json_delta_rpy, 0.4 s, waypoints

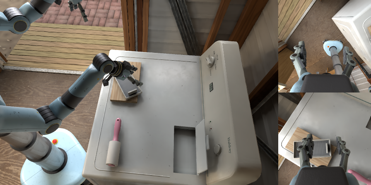R 614 -253 135, 60 -16 -78, -26 -97 0, 70. L 614 241 189, 0 0 -100, 0 -100 0, 104. Camera 244 -720 977, 33 40 -86, 77 -64 0

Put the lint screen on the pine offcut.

{"done": true}
